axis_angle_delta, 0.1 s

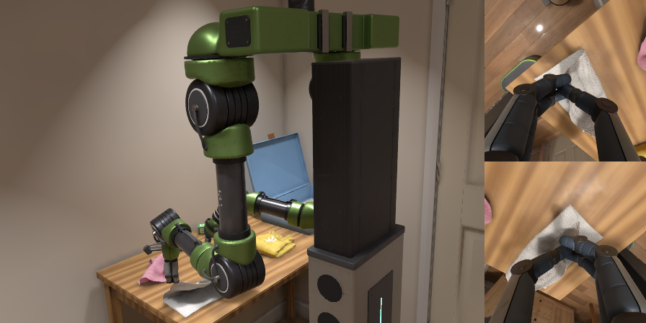R 460 -73 99, 5 0 -100, -74 -67 -4, 0, tips 0 0 139, 12 1 143, -12 6 144. L 466 118 101, 5 0 -100, 74 -67 4, 0, tips 0 -2 139, 12 -1 143, -12 -1 143. Base. Camera -572 842 782, 68 -70 -24, -73 -69 -5

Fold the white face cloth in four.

right position: 1.4 -0.2 0.7; thumb: 0.0 1.9 -1.3; index: 0.0 -1.6 -0.9; middle: 0.0 -2.2 -1.2
left position: 1.2 0.0 0.6; thumb: 0.0 -1.9 -1.3; index: 0.0 1.8 -1.0; middle: 0.0 1.8 -1.0
base: 0.0 0.0 0.0
